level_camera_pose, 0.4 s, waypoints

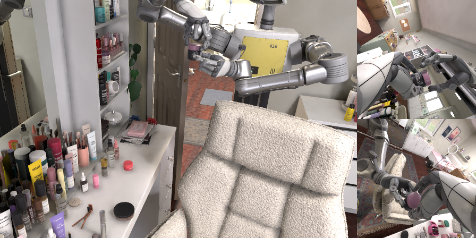R 75 261 1098, -1 100 1, 68 1 -73, 60, tips 12 13 134, 25 89 135, 7 89 136, -11 43 71. L 79 297 1097, -94 -34 6, 9 -6 99, 23, tips 14 -24 133, 18 -78 135, 7 -49 68, -11 -47 60. Camera 921, 3 45 89, 100 -6 0
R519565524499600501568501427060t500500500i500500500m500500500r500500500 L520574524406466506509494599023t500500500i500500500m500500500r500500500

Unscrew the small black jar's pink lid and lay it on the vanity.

R519565524500600500492500400060m500500499 L520574524406466506509494599008t500460484i505546480m500501501
